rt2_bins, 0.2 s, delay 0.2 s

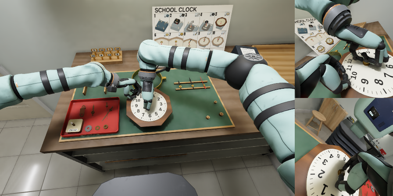R 435 -41 68, -1 0 -100, -98 20 1, 7, tips 14 24 90, 15 51 92, 5 37 62. L 483 5 64, -34 -36 -87, -71 70 -1, 0, tips 15 -31 90, 16 -48 92, 5 -37 62. Base. Head -5 46. Camera 148 -7 521, 58 -6 -81, -8 -100 1

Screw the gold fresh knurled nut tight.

0 129 128 128 128 128 51 255 128 128 128 128 128 128 128 128 127 128 128 128 128 128 128 253 128 128 128 128 128 128 128 128 128 128 128 128 128 128
